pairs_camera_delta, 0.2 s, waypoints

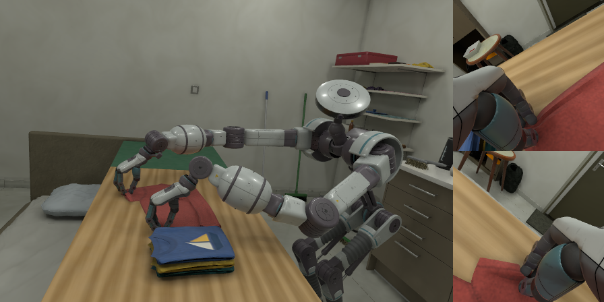R -441 174 1383, -12 97 22, -92 -3 -39, 5, tips 21 44 154, 30 68 155, 6 70 155. L -229 263 1109, -12 97 22, 93 3 38, 9, tips 21 -42 153, 30 -69 154, 6 -73 154. Base. Camera 551, 11 -97 -22

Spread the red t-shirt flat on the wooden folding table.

R: position x=+2 y=+3 z=+2 grip=-5 thumb thumb_x=+0 thumb_y=+7 thumb_z=+0 index index_x=+0 index_y=-6 index_z=+0 middle middle_x=+0 middle_y=-6 middle_z=+0 | L: position x=+2 y=+3 z=+1 rotation rx=+0.1 ry=+0.0 rz=-0.2 grip=-7 thumb thumb_x=+0 thumb_y=-4 thumb_z=+0 index index_x=+0 index_y=+4 index_z=+0 middle middle_x=+0 middle_y=+4 middle_z=+0 | base forward=+0 left=+0 turn_left=+0.0
